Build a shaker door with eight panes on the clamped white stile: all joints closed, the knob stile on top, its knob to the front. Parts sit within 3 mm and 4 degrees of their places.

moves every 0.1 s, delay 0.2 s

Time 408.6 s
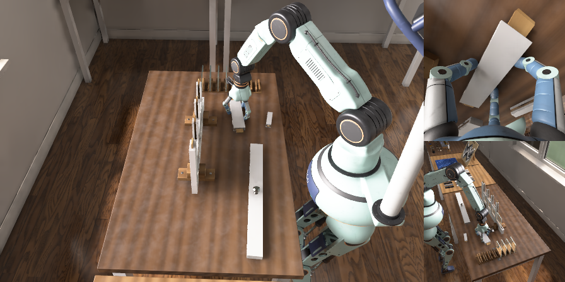C546 R533766555499600501600501508069t500460647i538523647m462523647e563636511

Rt500515496i493493499m509493499
Rt500517495i492491498m509491499
Rt500517494i492488497m508489498
Rt500518495i492486497m506486498
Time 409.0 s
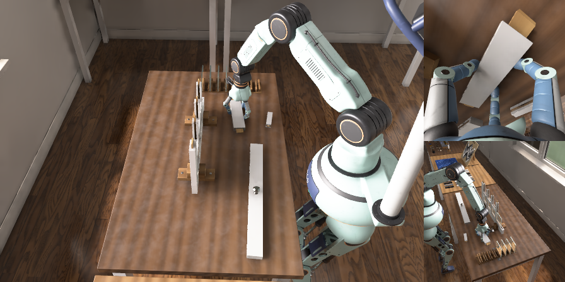C546 R533766555499600501600501508065t500463647i536523647m465523647e563636511

hold
hold
R500488500
R500477500502499500500
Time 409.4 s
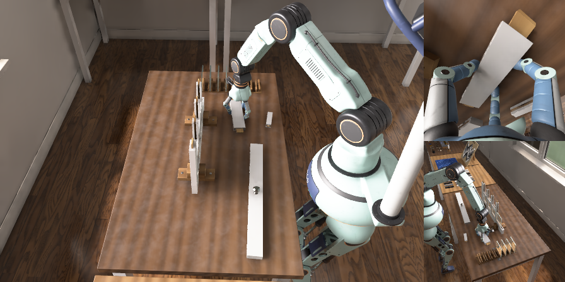C546 R533766555499600501600501508065t500463647i536523647m465522647e563636511

R499474502507493500500
R497474503514487500500
R492472506519481503500
R487469508521478506500
